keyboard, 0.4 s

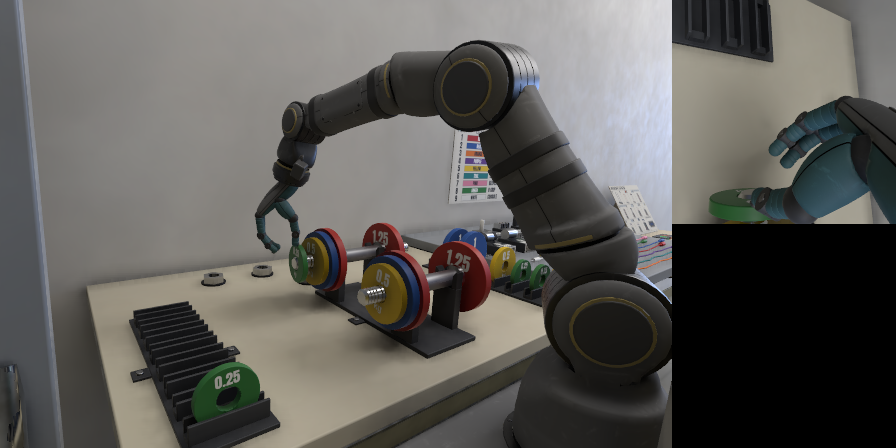R -87 165 695, 35 94 6, -91 33 24, 28, tips 13 19 104, 20 60 105, 5 60 105. Base. Camera 301, 1 18 98, 100 -4 0

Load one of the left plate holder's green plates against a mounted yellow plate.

> d5 f24 w4 i5 e19 l8
